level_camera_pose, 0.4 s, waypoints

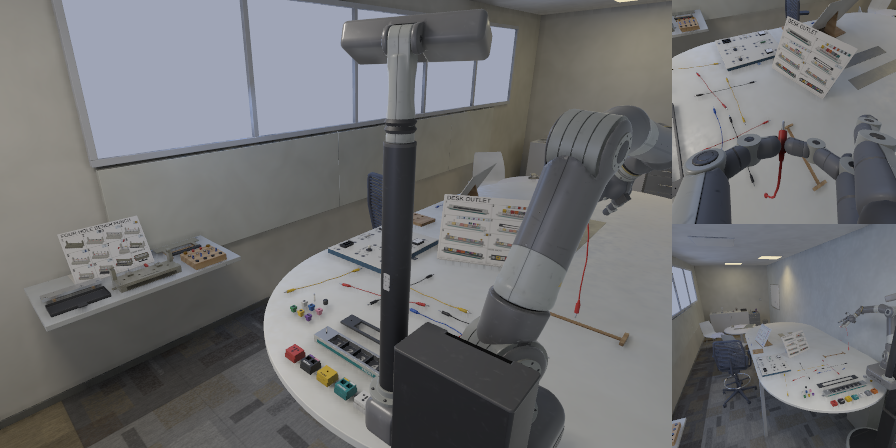R 667 364 1088, -15 71 69, 97 -4 25, 4, tips 0 -16 159, 30 102 174, 0 11 161, -30 95 176. Base. Camera 798, -1 35 94, 100 2 0
R667591522485571569597496525004t500500500i500500500m500500500r500500500 B500500500

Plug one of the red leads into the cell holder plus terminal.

R661589505475534591596494529000t500515490i500505496m500475483
